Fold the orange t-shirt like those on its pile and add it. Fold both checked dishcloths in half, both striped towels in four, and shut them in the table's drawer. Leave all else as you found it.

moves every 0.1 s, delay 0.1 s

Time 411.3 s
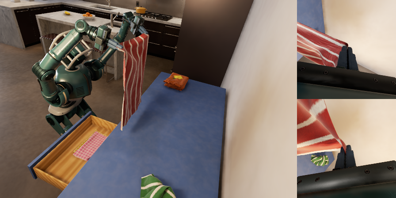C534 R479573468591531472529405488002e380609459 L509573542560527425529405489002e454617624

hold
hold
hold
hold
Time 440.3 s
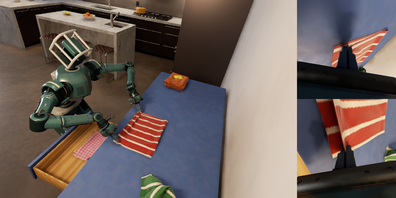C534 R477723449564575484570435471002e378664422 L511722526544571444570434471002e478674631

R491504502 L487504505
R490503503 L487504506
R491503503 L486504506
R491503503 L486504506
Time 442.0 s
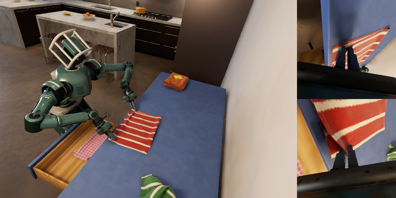C534 R469722452563576484571436471013e372664421 L499721532543572446571436471011e476677636

R499499501 L498499500502499502500
R499499501501500502508 L498500500502499502509
R499497501500500502500 L499498500
R498497500500500502500 L498498500502500501500
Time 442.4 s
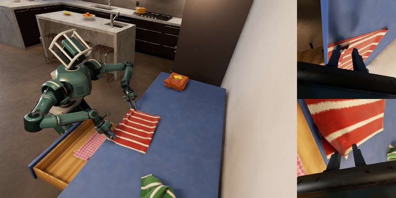C534 R468720453561578485572437470030e372663421 L498720532543574448572438471030e476676635

R496493502501500503500 L495494502503499502500
R492490503502500504500 L492490504503498503500
R490490504502500504500 L491490505504498503500
R489490504502500504500 L491490505504498504500
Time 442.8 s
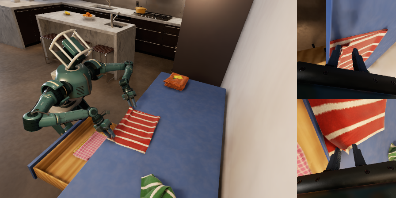C534 R466717454557581486575441469030e371662421 L496717533541577452575441469031e476674635

R489489504502500505500 L491490505504498504500
R490488503501500505500 L491488505504498504500
R495484502501501507500 L494483502506498505500e503482490
R500477501500501508500e510483506 L497477498508498506500
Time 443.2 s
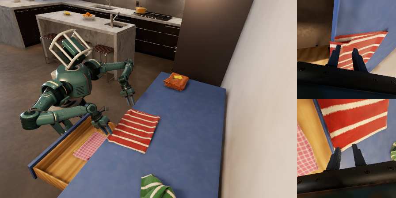C534 R461712455551585488579448467030e369660421 L492712536538583459579448468031e477670634

R501474500500501509500 L498474496509497506500
R501474500500502510500 L498474496509497506500
R501474501500502510500 L498474495509497506500
R501476501500501509500 L498476496508497506500
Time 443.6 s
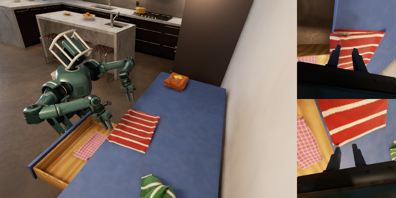C534 R462701455538592487585460465030e374653423 L491700534532591472585460465031e479661625

R501485500500501506500 L499485498505498504500
L500495499
hold
hold
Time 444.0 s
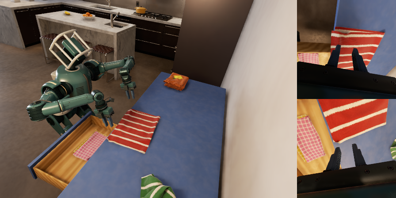C534 R462695456531594487587466464030e378648426 L491695533528594479587466464031e479656619

hold
hold
L500501500
L501502500
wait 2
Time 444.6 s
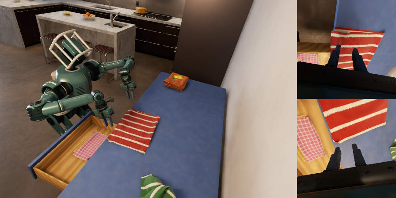C534 R462695456531594487587466464030e378649426 L491695533528594479587466464031e480656619

hold
R504500500501502499500 L499500498501503499500
R510500499502505499504 L498500495502505499503
R514500499503508499500 L497500493504507498500
R517500499503509498500 L497500492504509498503
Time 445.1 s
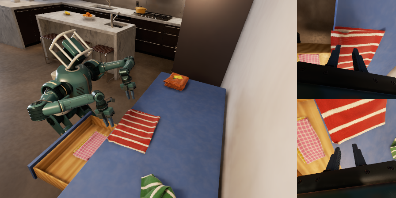C534 R464695455532594487585466460034e380648426 L490695532528594479585466461034e480656618

R520500499504511498500 L496500490505511498500
R523500499504513498506 L496501489505513498503
R525501499505515497500e518495509 L496502487506514497500
R527501500505516497503 L496502486507515497504
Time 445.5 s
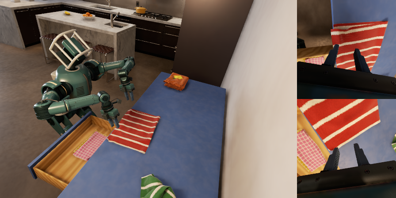C534 R473695455532594487576466445040e387648428 L489696528528594481576466445040e480655612

R528501501505516497500 L495502485507516497500
R529502503506516497504 L496502485507516496503
R528501504506517497500 L496502485507516496500
R527501505505517497503 L496502484507516497504
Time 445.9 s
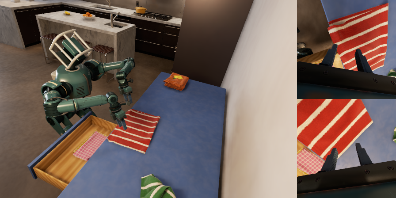C534 R485696455533593487558469425047e396647433 L486697522530594484558469425047e481653604

R526501506505516496500 L497503484507516497500
R526502507506516497504 L497504484506516497503
R525503508506517497500 L496504484506516497500
R525504510506517497503 L496505484506517497504
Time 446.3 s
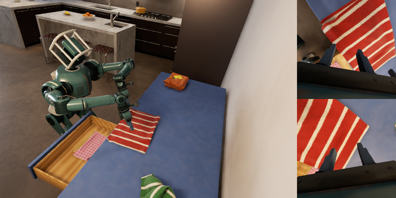C534 R497697457534593486536474410054e406647439 L485698514531594487536475410054e480653596

R525506510506516497500 L497506484506517498500
R525508511506516498504 L497507483505517498503
R525510512506517498500 L497508483505516498500
R525510513505517497503 L498510483505516498503
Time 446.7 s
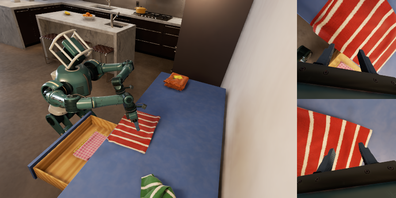C534 R508699461534593486510482402061e416650447 L483700507532594487511483402061e479653588

R525511514505516497500 L498511482505517498500
R524513515506515498503 L498511483506517498503
R522513514506514498500 L499510485505515498500
R519512513504513498500 L499510486504513498500
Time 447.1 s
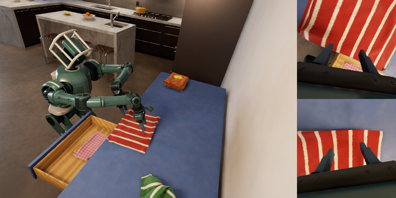C534 R519704467534593486485491402067e427655458 L482705500531594487485492402067e478655581

R517510513504512498500 L499509488504511498500
R514509511503510498503 L499508489503510499503
R511507509503508498500 L499506491502508499500
R509505507502506499500 L499505494502506499500
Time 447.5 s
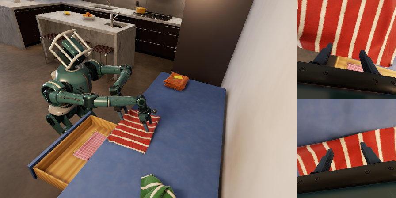C534 R527709472535593486467498406070e433660470 L481709494532594487467498406070e476657575

R505503504 L500503496
L500501499500501500500
hold
hold
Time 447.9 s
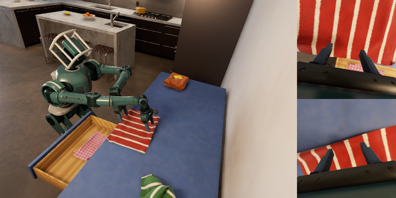C534 R530710474535593486462500407070e435662475 L481711492532594487462500408070e476658574

hold
hold
L500499500
hold
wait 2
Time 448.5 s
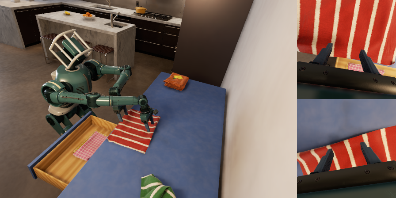C534 R529710474535593486462500407070e435662475 L481710492532594487462500408070e476658574

R500504500 L500503499
R499508500 L500508499
R498512500 L500512499
R498514501 L500514499
R498515501 L499515498
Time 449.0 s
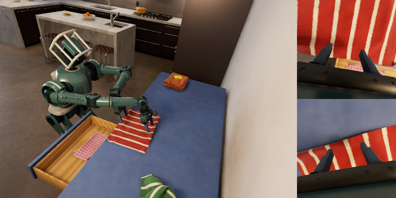C534 R529713474535593486462500407070e435663473 L481713492532594487462500408070e476659573

R498515501 L500515498
R498515500 L500515499
R498514500 L500515499
R499512501 L500512499
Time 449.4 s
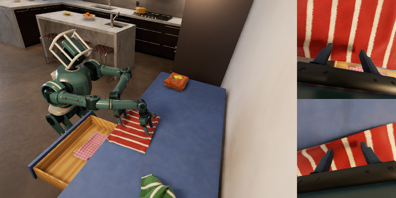C534 R528720475535593486462500407070e435666471 L481720491532594487462500408070e476663572

R499509501 L500508499
L500504500
L500502500
R500504500
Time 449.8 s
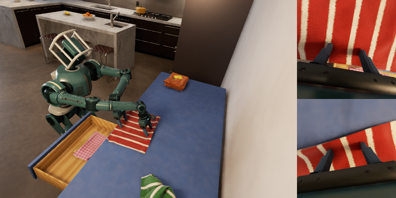C534 R528723475535592486462500407070e434667470 L481723491532594486462500408069e476665572

hold
R500504500500500501493 L500502500501500500494
hold
hold
hold
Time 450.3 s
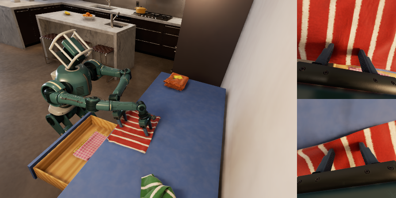C534 R528723475535593485462500407063e435667470 L480723491532594487462500408064e476665572

R499504500500500500494 L501502500500500501493
hold
hold
hold
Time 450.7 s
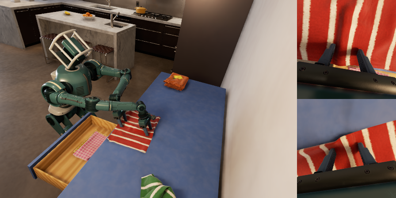C534 R528723475536592485462500407057e434667470 L480723491531594486462499408057e476665572

R500504500500500501494 L500502501501500500495
hold
hold
hold
R500504500500500501494 L501502500500500500494
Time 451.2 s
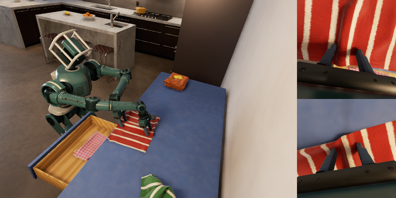C534 R528723475535592485462500408052e434667470 L480723491532594487462500408052e476665572

hold
hold
hold
R500504500500500500494 L501502501501500500494
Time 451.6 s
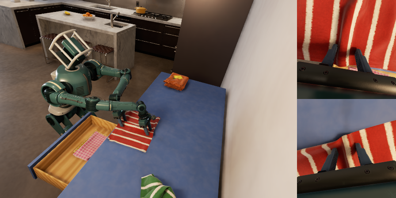C534 R528723475535592485462500408046e435667470 L480723491532594486462499408046e476665572

hold
hold
hold
R500504500500500501493 L500502500500500500494
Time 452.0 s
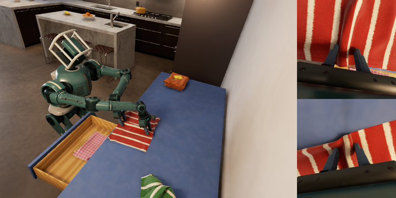C534 R528723475536592485462500408040e434667470 L480723491532594486462500408040e476665572

hold
hold
hold
R499504500500500501494 L501502501501500501493
hold
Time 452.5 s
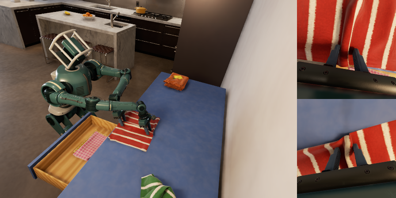C534 R528723475535592485462500408034e434667470 L480723491532594486462499408035e476665572

R500504500
hold
hold
R500504500500500500494 L500502500500500500495
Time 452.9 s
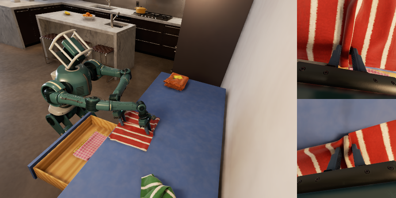C534 R528723475535593485462500408028e435667470 L480723491531594486462500408028e476665572

hold
hold
hold
R500504500500500501494 L501502501501500500494
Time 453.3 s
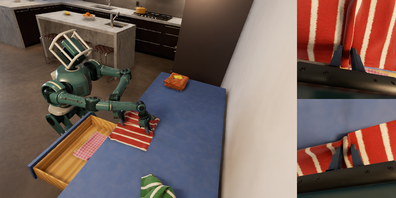C534 R528723475535592485462500408022e434667470 L480723491532594486462499408023e476665572

hold
hold
R500504501501499501493 L500502500500500500493
hold
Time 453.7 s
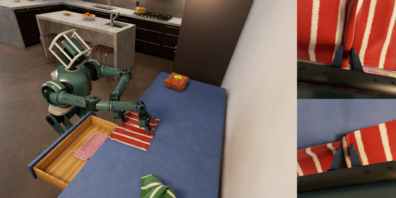C534 R528723475535592485461500408015e434667470 L480723491532594487462500408016e476665572

R500504501500500500500
hold
R500504501500500501493 L500502500500500501492
hold
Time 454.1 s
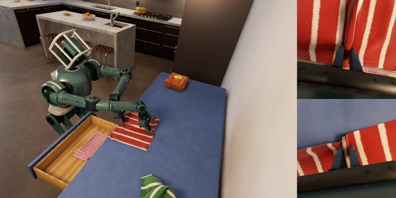C534 R528723475535592485461500408013e434667470 L480723491532594486462500408013e476665572

hold
L500502500501500500500
R500504501501499500494 L500502500501500500494
hold
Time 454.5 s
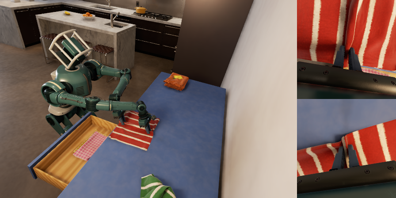C534 R528723475535593485462500408007e435667470 L480723491532594487462500408012e476664572

hold
R500505501500500501500
hold
hold
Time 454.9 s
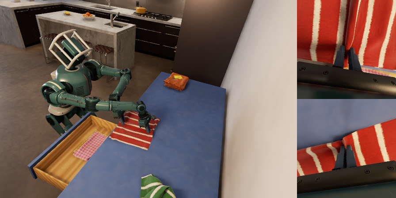C534 R528723475535593486462500408004e434667470 L480723491532594487462500408012e476664572

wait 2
R500504501
hold
R500503501 L500501499
R500502501
R500501501 L501500500e500497501
Le500496502
R500500501 L500500500
L500499500
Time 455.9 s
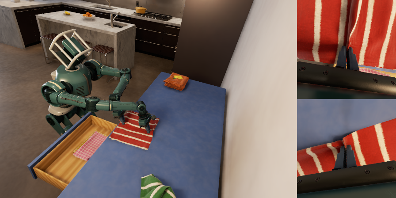C534 R528723475535593486462500408004e434667470 L481723491532594487462500408004e476663572

L500499499
hold
hold
hold
R500495500 L500495500
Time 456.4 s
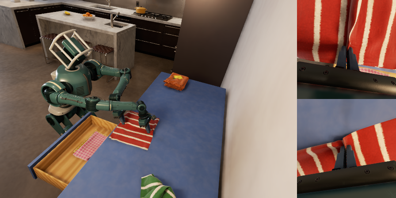C534 R528723475535593486462500408004e434667470 L481723491532594487462500408004e476663572

R500490500 L500490500
R500485500 L500486500
R500483500 L500483500
R499481500 L500481500
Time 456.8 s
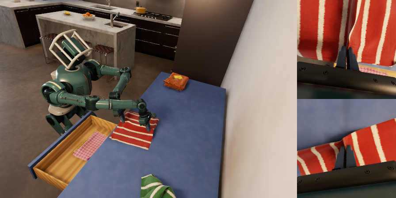C534 R528718475535593486462500407003e434665470 L481718491532594487462500408004e476661572

R499480500 L500480500
R499481500 L500481500
R500482500 L500482500
R500485500 L500485500
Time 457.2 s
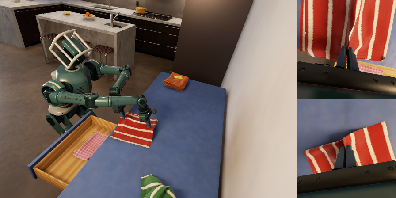C534 R527709475535593486462500408003e434661471 L481709491532594487462500408004e475657572

R499489501 L500489500
R500494501
R500498500 L500498500
L500500500
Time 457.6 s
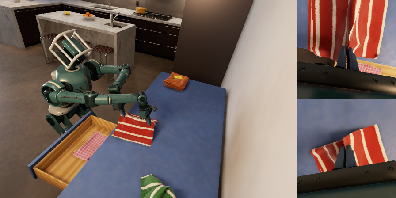C534 R527705475535593486462500408003e434658471 L481705491532594487462500408004e474655572

hold
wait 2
R499490500 L499490501
R498479500500501500500 L499479501
R498471501 L498471501500501500500
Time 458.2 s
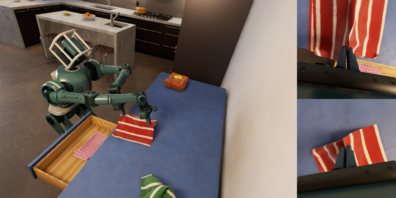C534 R527704475534593486462500408003e434658472 L480704491532594487462500408004e474654573

R498468500500501500500 L497468502
R497466500500502500500 L497466502500501500500
R495465500500503500500 L497465503500502500500
R494470498500506500500 L497470504500507500500
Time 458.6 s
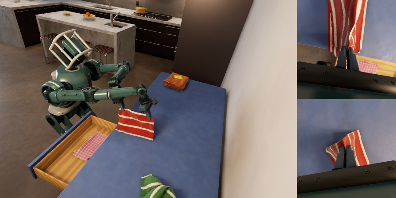C534 R526690475534593485460500408003e433652475 L479690492531594487460500408004e472648573

R493475495500511500500 L498475506500511500500
R491479492500515500500 L500479511500515500500
R488482489500518500500 L502482515500518500500
R486485487499519500500 L504485517500518500500
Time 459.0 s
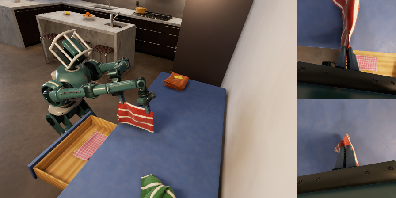C534 R522678473532593480446500416003e432647478 L479678495529594482446500416004e472643578

R486488487499518500500 L506487518500518501500
R485490487500518500500 L507490516500519501500
R484493488500519501500 L507493514500519500500
R483494489500519501500 L507495512500519500500
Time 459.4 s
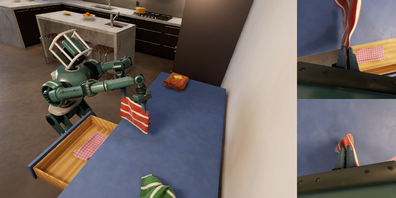C534 R516672468525593472425500434003e430642476 L481672502522594474424500434004e476644588

R482495491500519500500 L508496510500518500500
R480496491500519500500 L508497509500518500500
R479497493500518500500e491488490 L508497508501519500500
R479497495500518501500 L509497508501519500500
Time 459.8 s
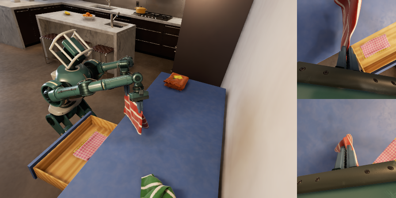C534 R508670464516593466409500459003e427639472 L485670507514594468409500458004e478647594

R479497495500519501500 L508498507500519501500
R479499496500519500500 L508499506500519501500
R480500497500519500500 L507500505500518500500
R480500498500519501500 L508500503500518499500
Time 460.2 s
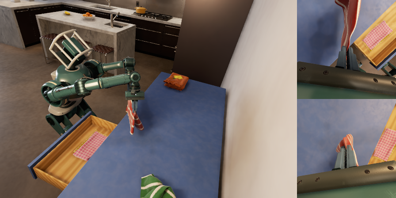C534 R498669462506593463401500486003e423635469 L489669510504594466401499487004e479650596

R480499499500519501500 L509500502500519500500
R481499500500518500500 L509500500500518500500
R481500501500517500500 L510500499500517500500
R483500501500515500500 L510500499500515500500
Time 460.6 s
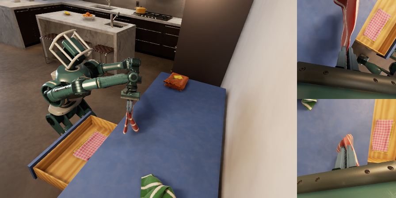C534 R490669462495593463401500515003e420633466 L492669511495594466401500514005e480652594

R485500502500513501500e495494498 L509500498500514500500
R487500502500512501500e495492501 L508500498500512500500
R489500502500510500500e495494500 L507500498500510500500
R491500502500508500500 L506500498500508500500
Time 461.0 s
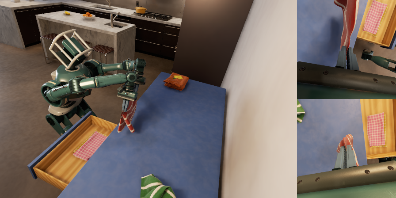C534 R483669463487593464406500535003e418631464 L496669510487594468406500535005e479652589

R493500502500507501500 L504500498500506499500
R496500501 L502500500500504499500
R499500501500501500500 L501500500
hold
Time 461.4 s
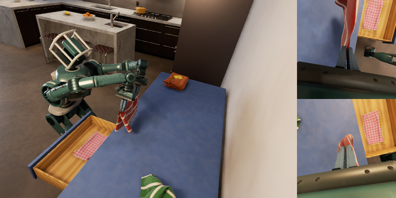C534 R480669464483592466410500544003e417630464 L498669509485594469410500545005e478652587

hold
hold
hold
hold
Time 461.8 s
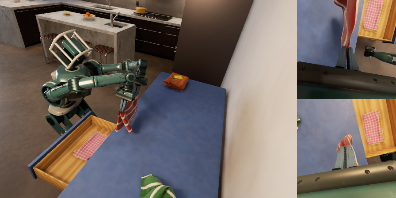C534 R480669464483593466410500544003e417630464 L498669509485594469411500545005e478652586

hold
hold
hold
hold
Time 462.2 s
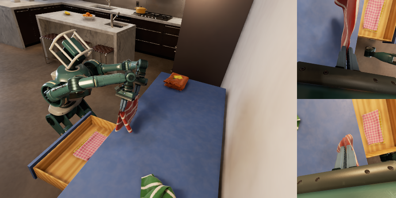C534 R480669464483593466410500544003e417630464 L498669509485594469410500545005e478652586

hold
B500499500
B499497500
B498494500
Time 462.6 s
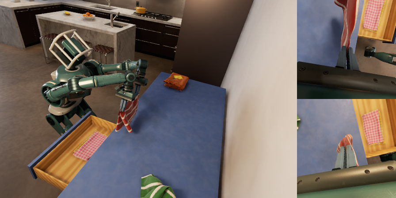C534 R480669464483593466410500544003e417630464 L498669509485594469410500545005e478652586

B496490500
B495486500
B494482500
B493479500
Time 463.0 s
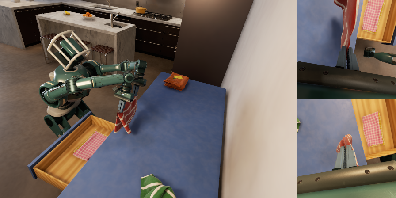C534 R477669460483592466410500544003e414630461 L495669506485594469410500545005e475652583

B491477500
B490474500
B490471500
B489469501
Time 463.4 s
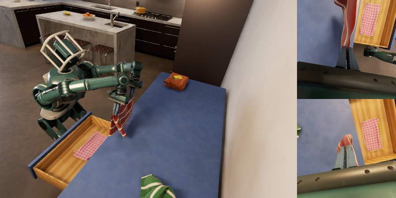C534 R470669452483592466410500544003e406630453 L488669498485594469410500545005e468652575

B488467501
B488465500
B488464500
B487463500
